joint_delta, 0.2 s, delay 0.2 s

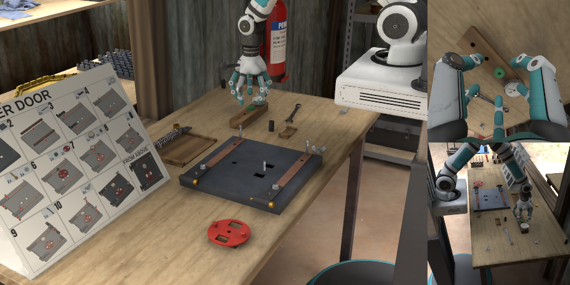R joints 5 36 113 0 32 90, 544 -40 84, 0 0 -100, -9 -100 0, 84, tips 0 -57 147, 45 -15 147, 28 38 147, -27 38 147, -46 -15 147. Torso joints 788. Base. Camera -212 1397 704, 48 -76 -44, -85 -52 -3

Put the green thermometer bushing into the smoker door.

R503503498499499503466t500517500i481506500m489484500r511484500l518506500 B500500500
